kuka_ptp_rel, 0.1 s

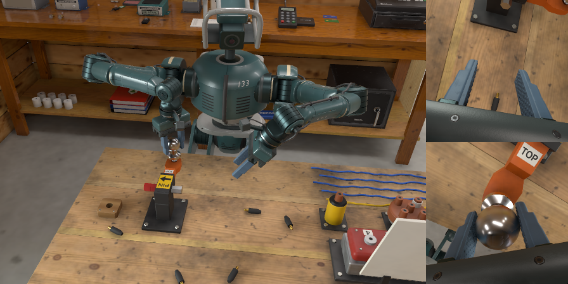R joints 123 39 -102 111 -63 90 -155, 386 -134 156, 0 1 -100, 70 -71 -1, 47. L joints 114 37 -99 82 133 -72 -45, 516 85 207, 3 -58 -81, -100 -4 0, 49. Torso joints 245. Base. Camera 1384 143 908, -81 -12 -58, -15 99 1

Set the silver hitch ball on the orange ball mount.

R: PTP_REL {A1 -0.42, A2 0.01, A3 -0.17, A4 0.26, A5 -0.46, A6 -0.39, A7 0.16}
R: GRIP(37.0)
